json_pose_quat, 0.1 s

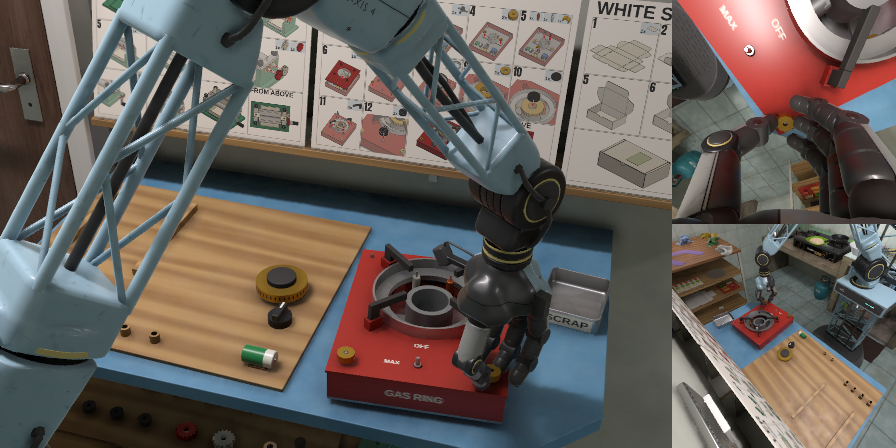R 593 -325 88, 0 0 -100, 91 -41 0, 18, tips 0 -20 175, 30 15 177, 0 22 178, -30 16 177. Camera -261 -446 857, 78 31 -55, 37 -93 0
{"arm": {"position": [0.593, -0.325, 0.088], "rotation": [0.002, -0.838, -0.545, 0.000], "gripper": 0.018, "thumb": [0.000, -0.020, 0.175], "index": [0.030, 0.015, 0.177], "middle": [0.000, 0.022, 0.178], "ring": [-0.030, 0.016, 0.177]}}

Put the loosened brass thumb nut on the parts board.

{"arm": {"position": [0.592, -0.327, 0.088], "rotation": [0.004, -0.694, -0.720, 0.000], "gripper": 0.003, "thumb": [0.000, -0.011, 0.172], "middle": [0.000, 0.012, 0.176], "ring": [-0.030, 0.015, 0.177]}}
